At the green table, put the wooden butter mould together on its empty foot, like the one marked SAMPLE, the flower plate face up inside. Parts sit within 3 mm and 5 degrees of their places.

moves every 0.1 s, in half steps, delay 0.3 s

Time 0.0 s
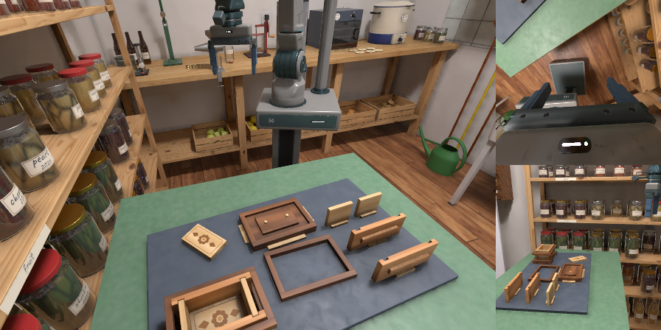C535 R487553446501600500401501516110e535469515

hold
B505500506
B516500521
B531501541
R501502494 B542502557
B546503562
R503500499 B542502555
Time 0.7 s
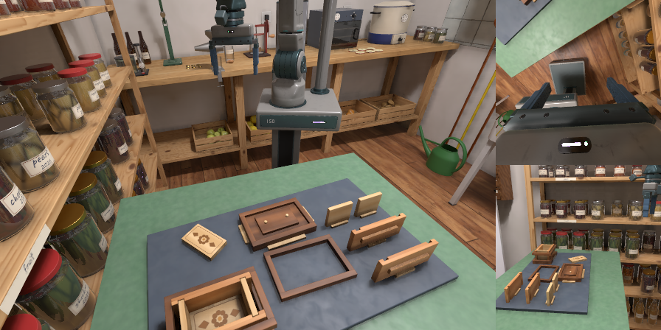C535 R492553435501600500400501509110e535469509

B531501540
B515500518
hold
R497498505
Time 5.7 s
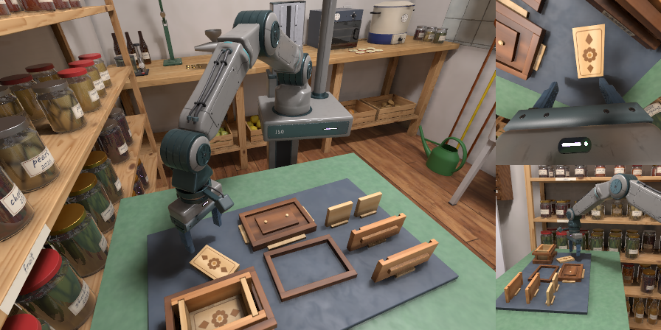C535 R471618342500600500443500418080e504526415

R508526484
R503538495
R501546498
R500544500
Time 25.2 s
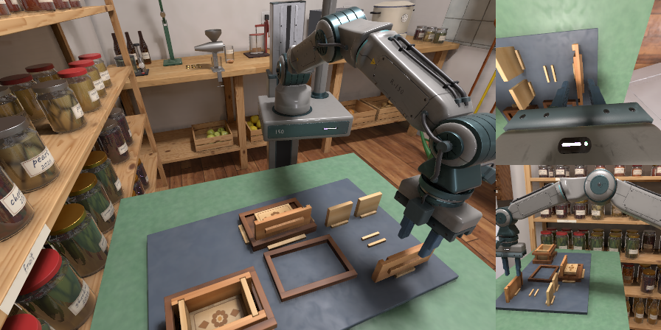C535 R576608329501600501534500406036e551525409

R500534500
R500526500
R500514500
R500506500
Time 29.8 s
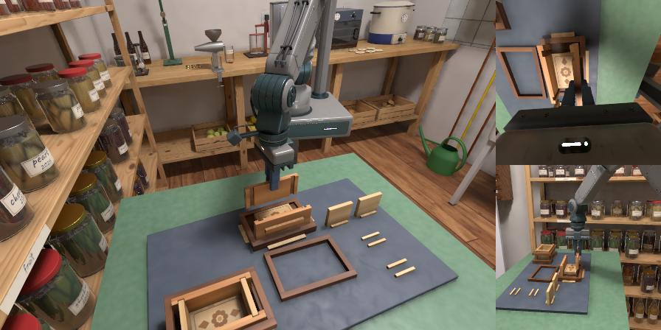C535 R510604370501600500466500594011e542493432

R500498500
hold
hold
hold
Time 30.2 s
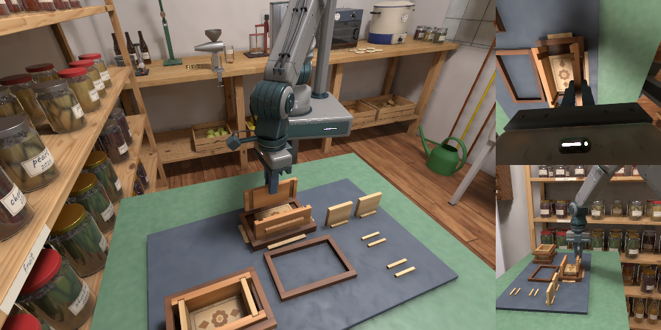C535 R510606370500600500466500594011e542493431

R500504500501500498500
R500508500
R498512499499502497500
R498512499
R500514500
R503516499
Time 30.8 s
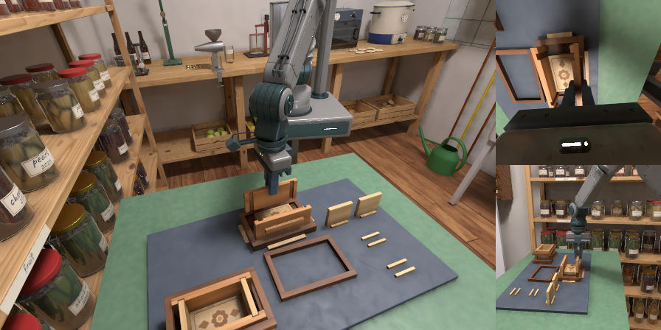C535 R510607370502600500466500594011e541494431

R503516499
R500514500
R499514502
R500512500
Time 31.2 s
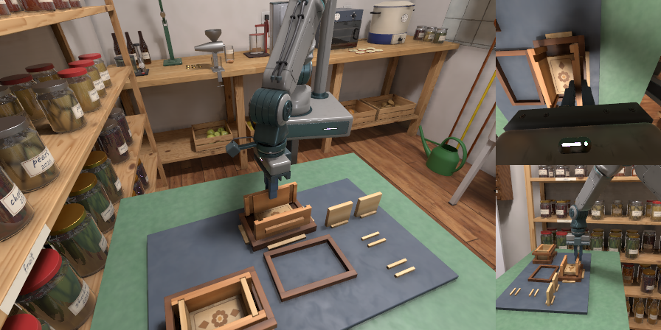C535 R510610369502600500467501594011e541495429

R500510500
R500508500
R500508500
R500508500
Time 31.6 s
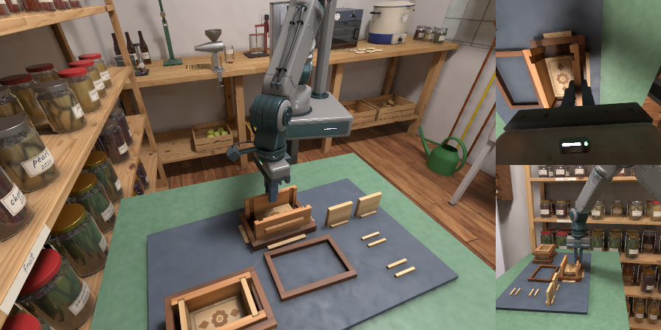C535 R510613370502600500467501594011e540497428

hold
hold
R500504500500498500525
hold
hold
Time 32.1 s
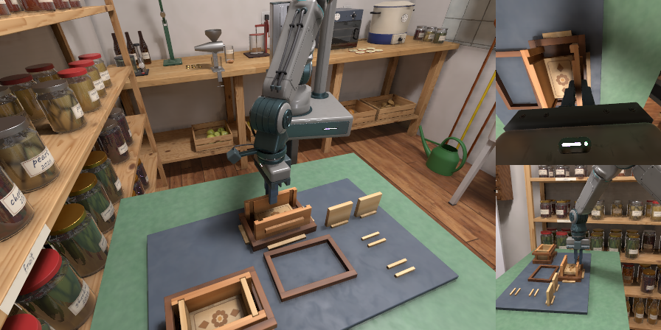C535 R510614370502600499467501594011e540497427

hold
hold
hold
R500492500
R500480500
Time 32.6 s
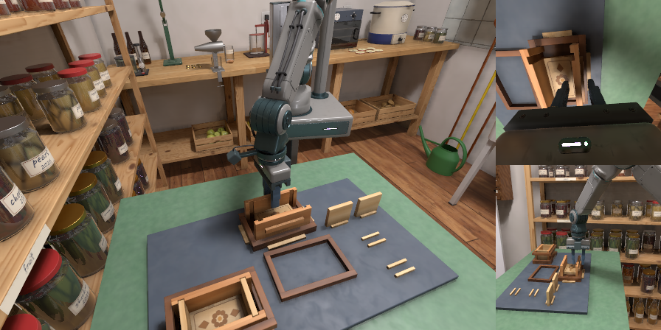C535 R510614370502600499466501594036e540497427

R510462498
R524448496
R555454490
R584468486
R606488480502500501500e560498508
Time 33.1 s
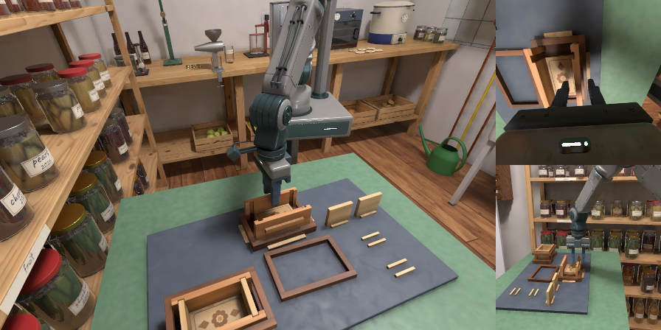C535 R511609369502600499466501594036e542494431

R615496480e564506505
R617500479e561508502
R612502481e554510503
R593506484
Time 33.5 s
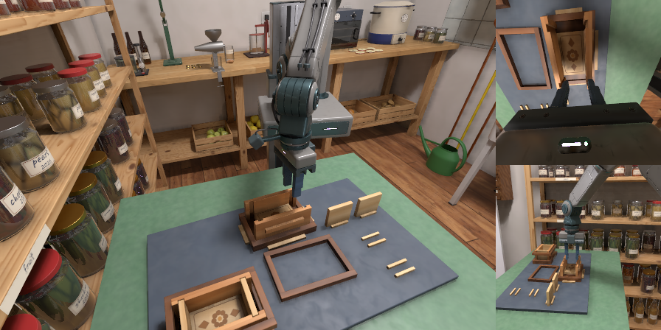C535 R528604366501600500466501594036e552493433

R569514488
R539518492
R517520497
R503514499
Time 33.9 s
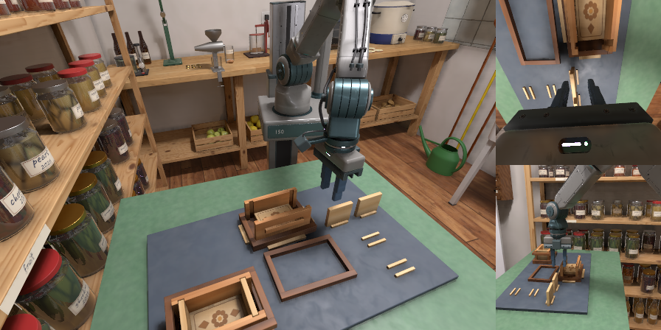C535 R550605363501600500466500594036e561495433

hold
hold
hold
R500504500
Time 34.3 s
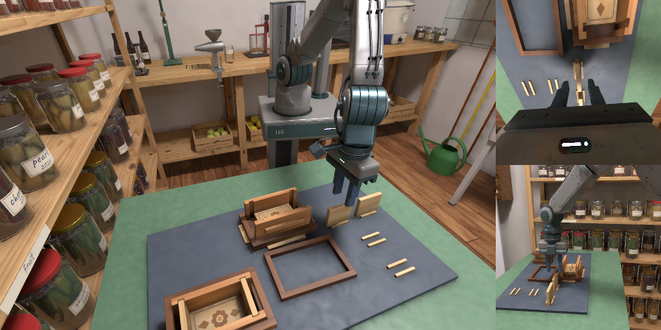C535 R552608362501600500466500594036e563497432

R500510500
R497522501
R497534501
R498540499
R501540498
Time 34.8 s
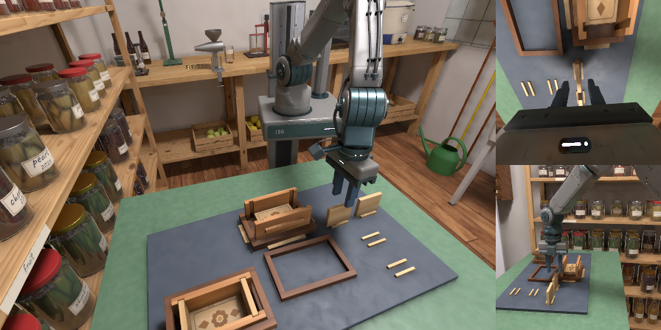C535 R552609362501600500466500594036e563498431

R502528501
R501516503
hold
R498502499
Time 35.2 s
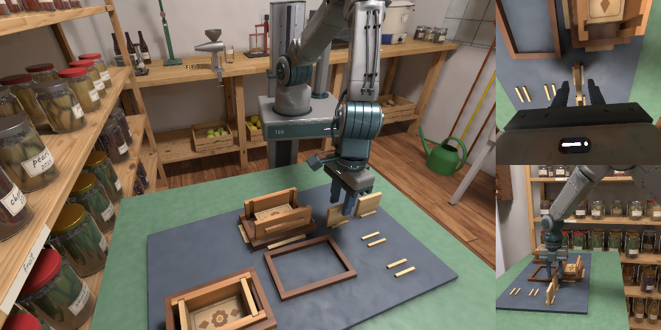C535 R552617362501600500466500594036e563501427

hold
hold
hold
R500500500500500500464
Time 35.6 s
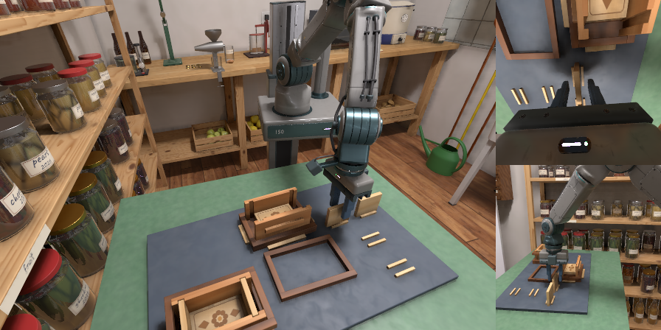C535 R552618362501600500466500594036e563502427

hold
hold
hold
hold
hold
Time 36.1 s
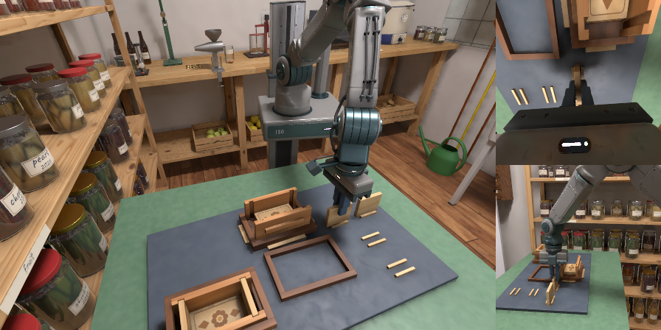C535 R552618362501600500466500594009e563502427

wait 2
R500494500
R500486500
R497464501499496502500
R493442501499488502500
R483420503500470500500
R472412504501454498500
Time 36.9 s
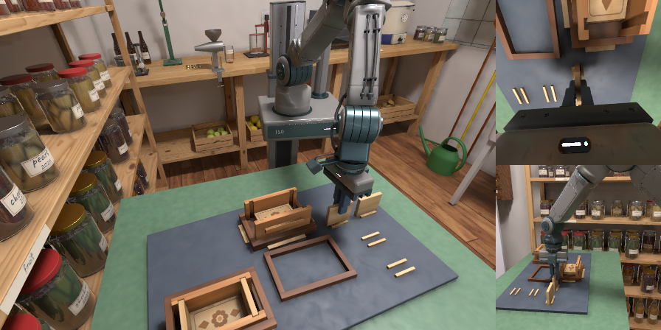C535 R552615362501600500466500594009e563500428

R463418505501436498500
R455434506502426501500
R455460506502422501500
R453480507502420501500
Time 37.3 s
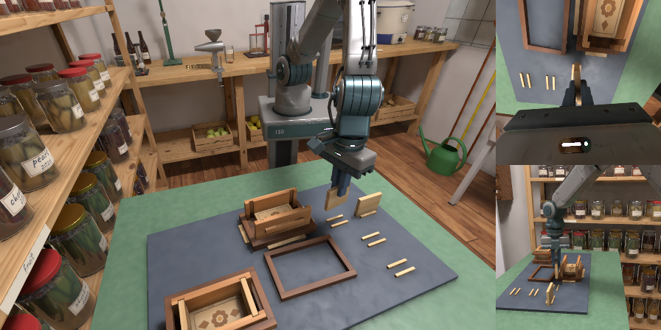C535 R547599363502600500440501580009e556492435

R453494507500420500500
R453498507500420500500
R454500505500420500500
R455504506500422500500
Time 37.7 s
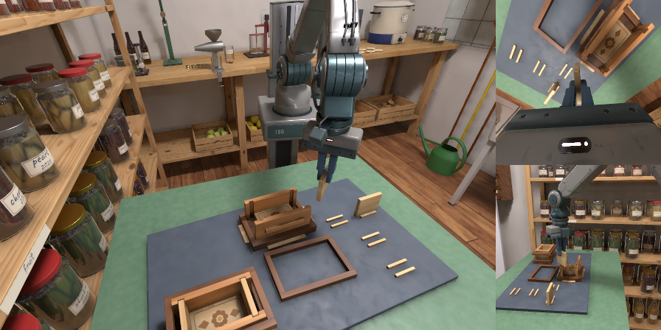C535 R538593364501600501407501536009e548489438

R460510506500432500500
R467514505500444500500
R479514503500462500500
R490510502500480500500
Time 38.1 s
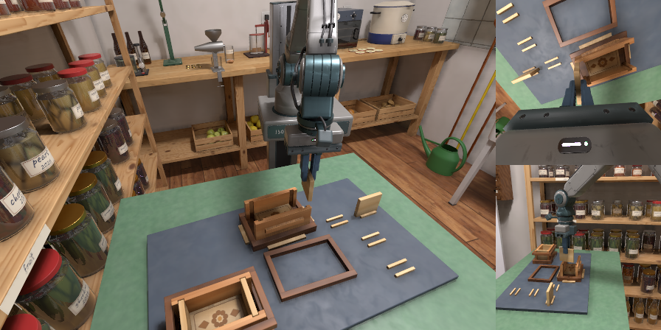C535 R528594366501600501402501479009e540488438

R497504501
hold
hold
R500500500
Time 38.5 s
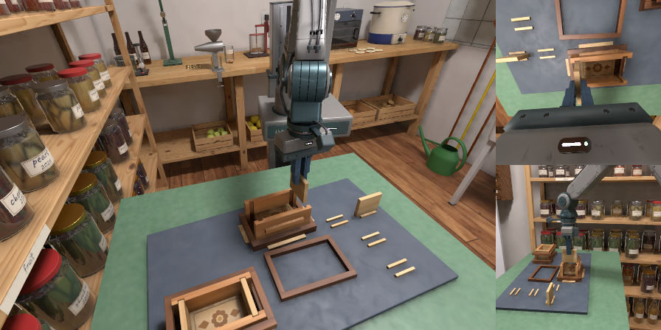C535 R526596366501600501406501466009e537489437

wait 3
R500504500
R500508500
R500510500
R500510500
R500510500
R500512500
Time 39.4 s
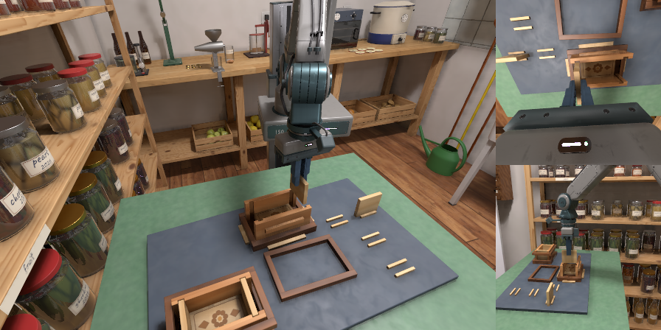C535 R526597366501600501406501466009e537489437

R500516500
R500520500
R499526502502500501500
R499530502
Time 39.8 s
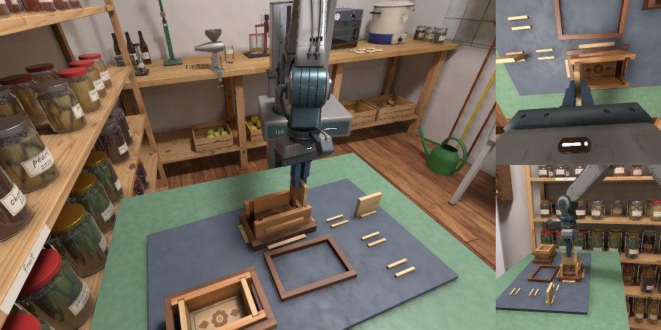C535 R526600366501600501406501466009e537490435

R500536500
R500538500
R500536500
R500532500
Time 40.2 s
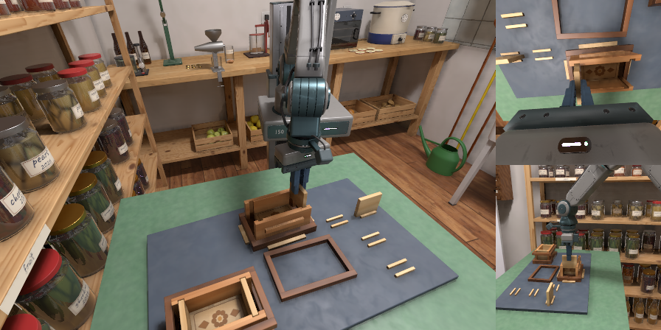C535 R526605366500600502406501467009e537492432

R500526500
R500520500
R500514500
R500510500
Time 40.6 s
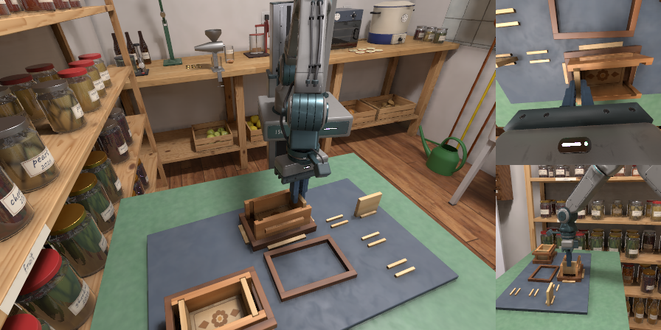C535 R526613366500600502406501467009e536495429

hold
R500504500
hold
hold
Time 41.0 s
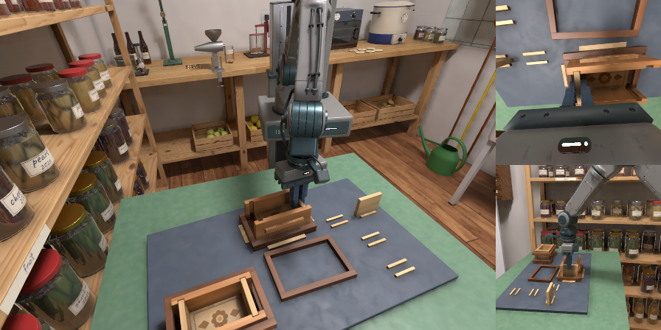C535 R526615366500600501406501467009e536496428

R500504500500500500527
hold
hold
hold
hold
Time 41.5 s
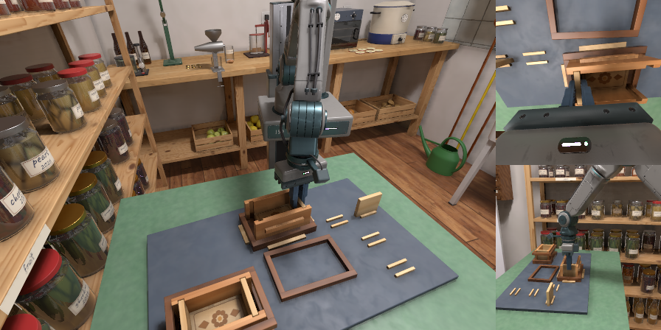C535 R526615366501600501406501467036e536496428

hold
R498492499
R500482500500498500500
R504462500500494500500
R514448502500486500500
R536450503500468500500
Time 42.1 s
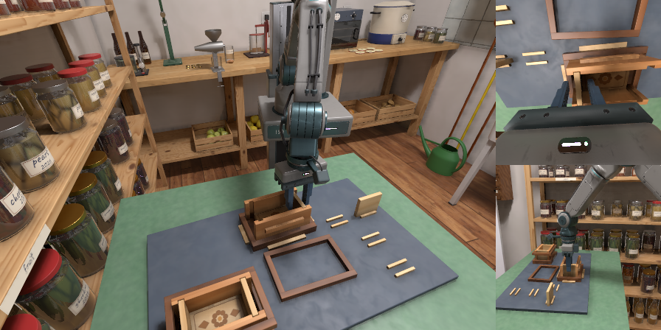C535 R526614366500600501406501466036e536496429

R557464506500448500500
R574482506500430500500
R583494505500422500500
R587500507500418500500
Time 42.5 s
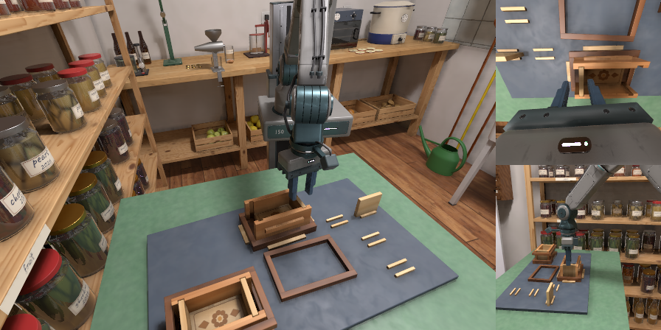C535 R532605367500600501415501447036e538491434

R587502507500416500500e522498501
R587500507500416500500
R587500507500418500500
R585500506501420498500
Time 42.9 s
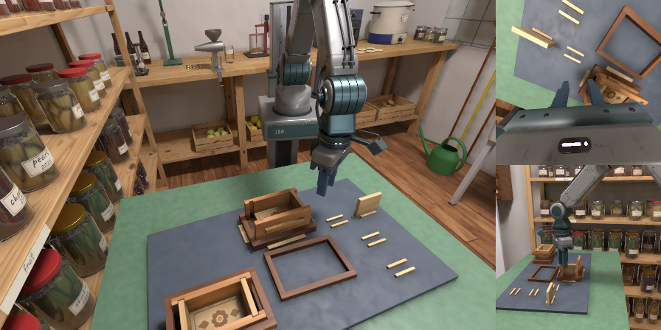C535 R547604368500600501450501414036e541490435

R581502506499424497500
R568508505498436499500
R550514506498452499500
R530518503500472500500
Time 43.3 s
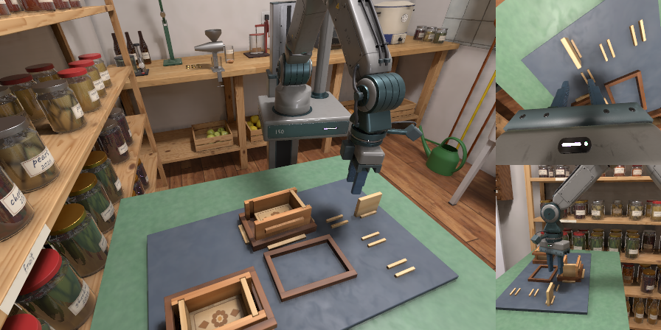C535 R566604369500600500511500401036e544491434

R513518501
R502512501500498500500
R497506501
R498502499
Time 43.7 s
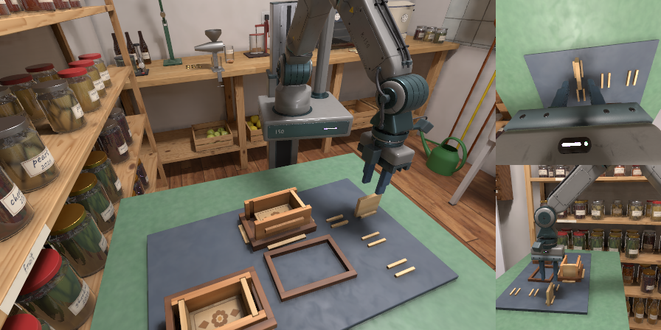C535 R574607370500600500534500406036e546493432

hold
hold
hold
R499504502
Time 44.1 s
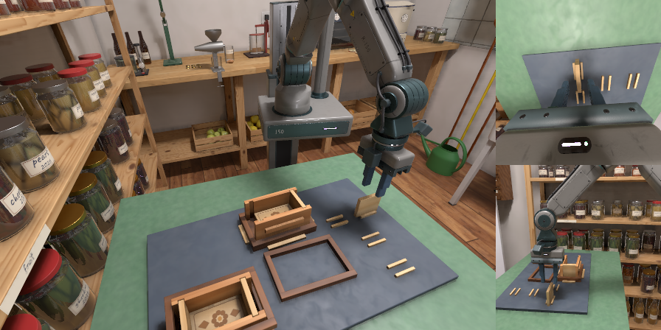C535 R573608370500600500534500406036e546493432

R499508502
R498522499
R498534499
R498540499
R500538500
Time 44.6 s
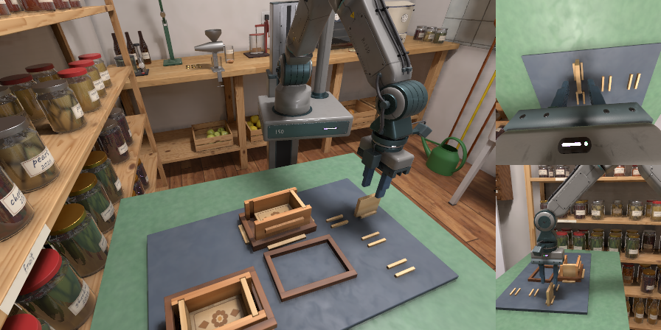C535 R573610370500600500534500406036e546494431

R499528502
R500516500
R500506500
hold
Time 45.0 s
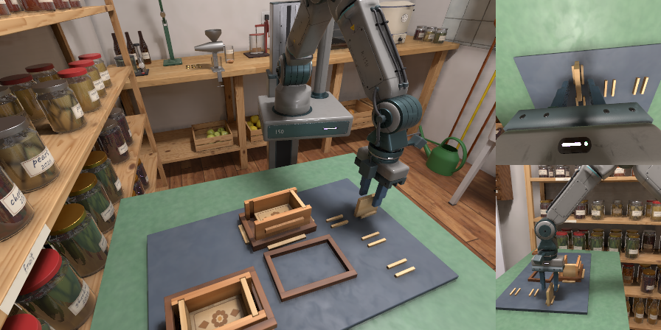C535 R573618370500600500534500406036e546498427

hold
hold
R500498500500500500464
hold
hold
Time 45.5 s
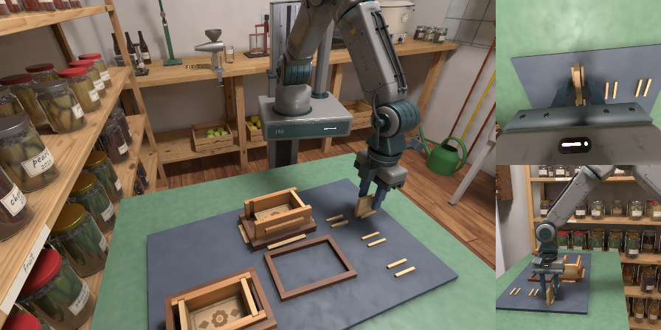C535 R573618370500600500534500406036e547498427

hold
hold
hold
R500496500
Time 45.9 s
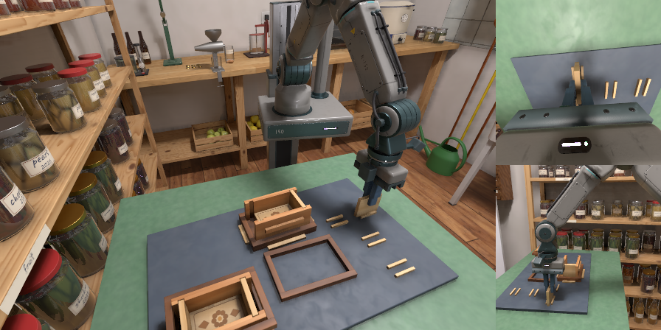C535 R573618370500600500534500406009e547498427

R499488502
R494466499500504500500
R484444497500510500500
R459422492500524500500
R434414490501540498500
R410418485501554498500
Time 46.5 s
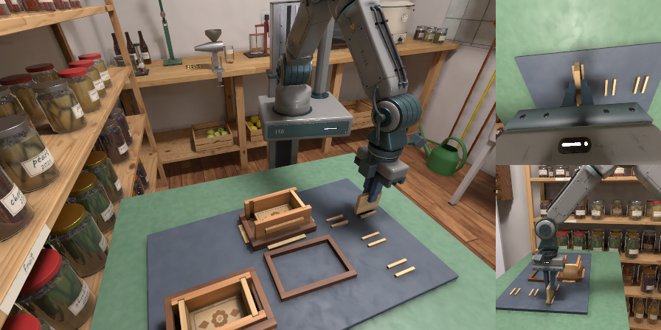C535 R572612370500600500531500405009e546495430

R396434481502562501500
R388458479502566501500
R388478479500568500500
R386492480500570500500
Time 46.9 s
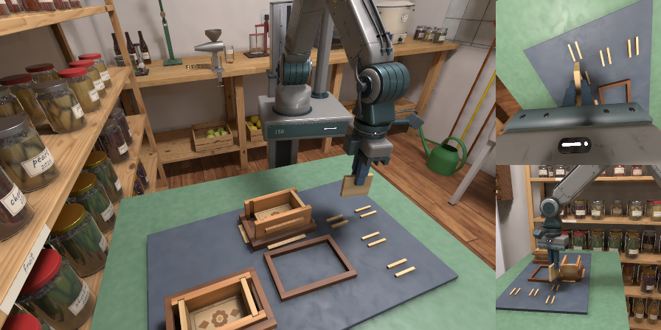C535 R553595366500600500492500400009e539488437

R388498481500568500500
R388500481502568501500
R388500481500568500500
R388502479499568502500
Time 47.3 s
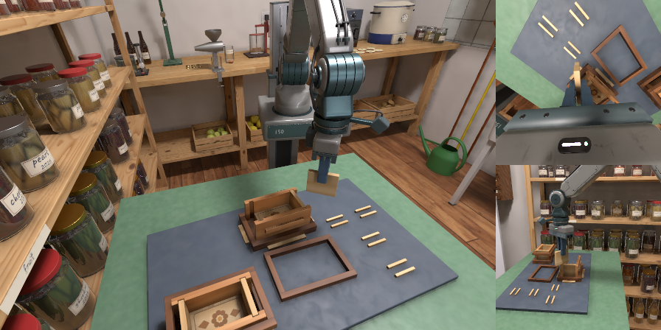C535 R533593363501600500452501413009e534489437

R392506481499566502500
R406510483499558502500
R423512486500546500500
R451512491500530500500
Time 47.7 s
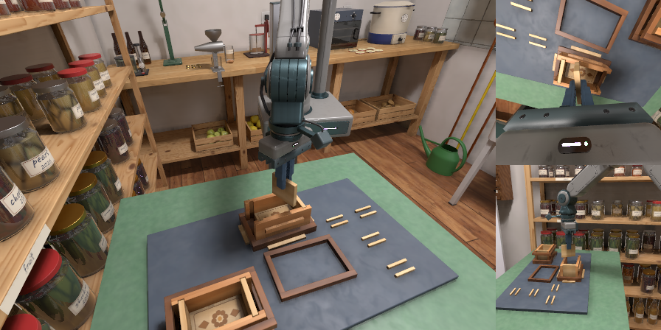C535 R511594359501600500417501444009e528492433

R474510495500516500500
hold
hold
hold
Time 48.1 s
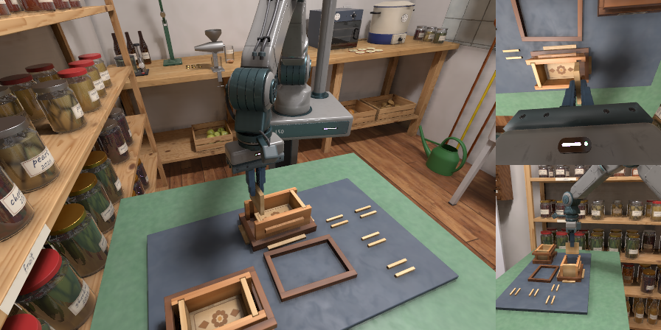C535 R500596356501600500406501466009e524496430

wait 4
R500502500
R500506500
R500510500
R500510500
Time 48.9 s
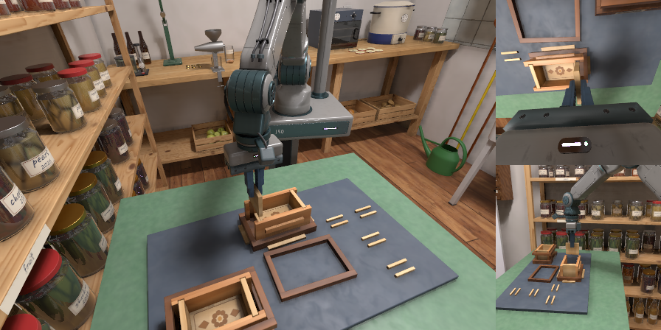C535 R500597356501600500406501466009e524497430

R500512500
R500512500
R500516500
R500518500
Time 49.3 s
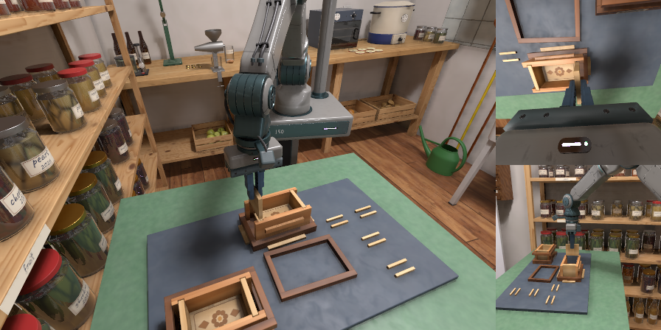C535 R500599356501600500406501466009e524497429

R500526500
R500532500
R500536500
R500536500
